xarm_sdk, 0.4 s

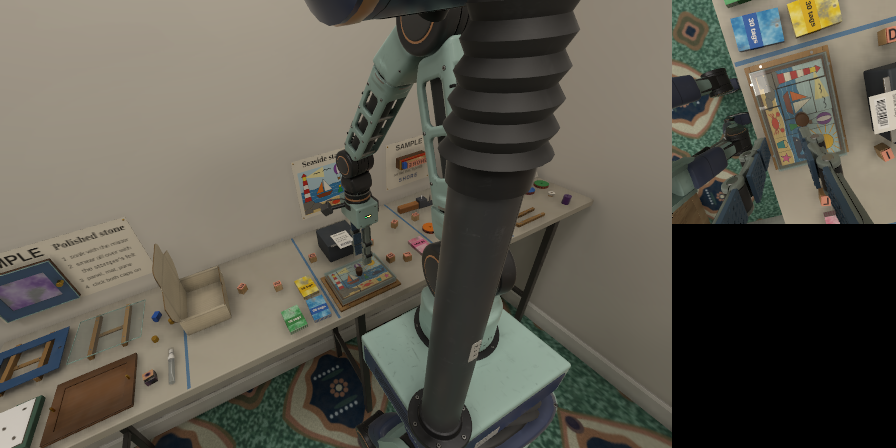R 366 10 947, 0 -1 -100, 100 -1 0, 38. Base. Camera -217 312 1519, 76 -30 -58, -44 -89 -11
arm.set_servo_cartesian([365.9, 10.2, 946.7, 179.9, 0.4, 89.2])
arm.set_gripper_position(232)
base.move(0.0, 0.0, 0.0)

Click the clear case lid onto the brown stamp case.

finish()
